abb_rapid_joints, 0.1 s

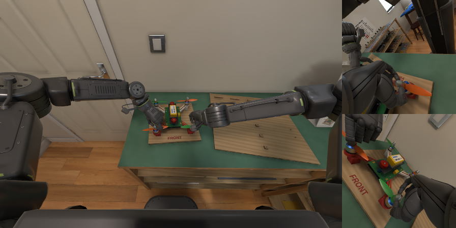R joints 105 44 -126 128 42 -55 86, 455 -114 92, -2 -1 -100, 95 31 -2, 9, tips 16 24 90, 16 54 92, 5 37 53, -8 34 48, -18 35 43. L joints 97 35 -116 96 133 -56 -82, 442 76 92, 0 1 -100, 53 85 1, 10, tips 14 -23 90, 15 -54 93, 5 -38 53, -8 -35 47, -18 -35 42. Torso joints 759. Base. Head 0 50. Camera 131 0 565, 64 0 -77, 0 -100 0
T_ROB_R: MoveAbsJ [104.8,44.3,-125.5,128.3,41.7,-54.5,86.0], vmax, fine, tool0;
T_ROB_R: g_MoveTo 9.4;
T_ROB_R: Set_thumb [15.5,23.8,90.0];
T_ROB_R: Set_index [16.2,54.4,92.3];
T_ROB_R: Set_middle [5.5,37.3,53.2];
T_ROB_R: Set_ring [-8.5,33.9,47.8];
T_ROB_R: Set_little [-18.1,34.5,43.1];
T_ROB_L: MoveAbsJ [97.3,35.2,-116.3,96.2,133.3,-56.2,-82.2], vmax, fine, tool0;
T_ROB_L: g_MoveTo 10.1;
T_ROB_L: Set_thumb [14.3,-23.0,90.2];
T_ROB_L: Set_index [14.8,-53.6,92.5];
T_ROB_L: Set_middle [5.4,-37.7,52.9];
T_ROB_L: Set_ring [-8.4,-34.6,47.2];
T_ROB_L: Set_little [-18.3,-35.1,42.5];
Set_torso [759.5];
Set_base [0.0,0.0,0.0];
Set_head [0.1,49.9];

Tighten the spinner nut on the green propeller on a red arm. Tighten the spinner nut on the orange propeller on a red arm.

T_ROB_R: MoveAbsJ [107.7,48.6,-129.3,122.5,58.7,-30.6,42.7], vmax, fine, tool0;
T_ROB_R: g_MoveTo 13.0;
T_ROB_R: Set_thumb [14.5,21.8,90.0];
T_ROB_R: Set_index [15.2,57.4,92.3];
T_ROB_R: Set_middle [5.5,37.3,55.2];
T_ROB_R: Set_ring [-8.5,33.9,48.8];
T_ROB_R: Set_little [-18.1,34.5,44.1];
T_ROB_L: MoveAbsJ [105.1,40.1,-126.5,108.3,125.7,-32.0,-51.4], vmax, fine, tool0;
T_ROB_L: g_MoveTo 13.6;
T_ROB_L: Set_thumb [13.2,-20.3,90.2];
T_ROB_L: Set_index [13.8,-57.6,91.5];
T_ROB_L: Set_middle [5.4,-36.7,54.9];
T_ROB_L: Set_ring [-8.4,-34.6,48.2];
T_ROB_L: Set_little [-18.3,-35.1,43.5];
Set_base [0.1,0.0,0.0];
